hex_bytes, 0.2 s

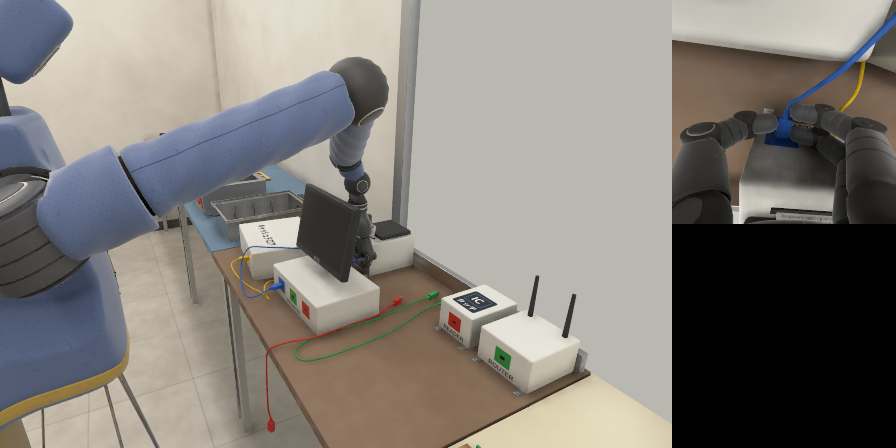R 65 617 1222, 2 100 4, -56 -2 83, 13, tips 0 -19 158, 15 16 159, -15 18 160. Base. Camera 658, 0 37 93, 100 0 0

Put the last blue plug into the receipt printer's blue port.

800800800800800800D5E8007EF7F880081C800800812803800800800
